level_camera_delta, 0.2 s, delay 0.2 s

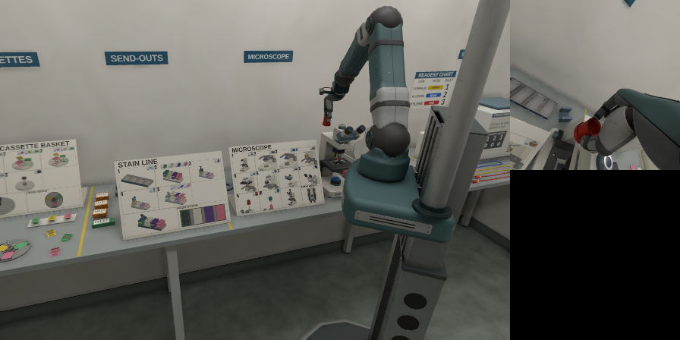R 345 430 1468, -1 100 1, -4 -1 100, 17, tips 15 24 124, 15 66 125, 7 45 63. Base. Camera 796, 1 43 90, 100 -3 0

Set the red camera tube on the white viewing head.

R563477491499512500485t501516496i503485495 B500500500
